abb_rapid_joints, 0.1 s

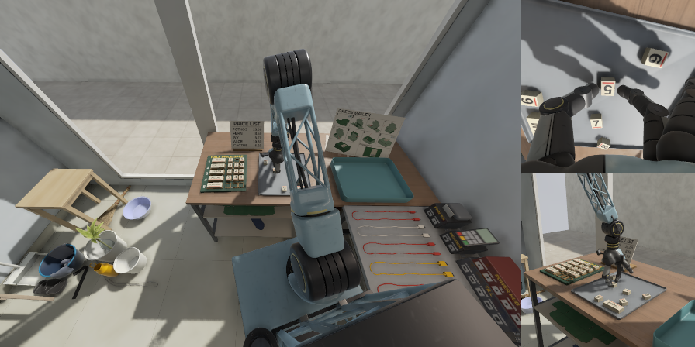R joints 2 48 -12 106 21 26 -18, 696 -127 39, 3 0 -100, 98 -19 3, 32, tips 0 -28 176, 30 125 157, 0 27 178, -30 124 157. Torso joints 563. Camera 13 182 908, 60 -18 -78, -29 -96 0
MoveAbsJ [2.1,48.0,-11.9,106.4,21.0,25.7,-18.2], vmax, fine, tool0;
g_MoveTo 31.7;
Set_thumb [0.0,-28.4,175.8];
Set_index [30.3,124.6,157.0];
Set_middle [0.0,26.5,178.2];
Set_ring [-30.3,124.5,157.1];
Set_torso [562.8];

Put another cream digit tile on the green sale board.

MoveAbsJ [2.3,48.5,-11.6,106.3,21.2,25.2,-18.3], vmax, fine, tool0;
g_MoveTo 27.5;
Set_thumb [0.0,-27.2,175.9];
Set_index [30.3,122.6,158.5];
Set_middle [0.0,23.5,177.2];
Set_ring [-30.3,122.0,158.6];
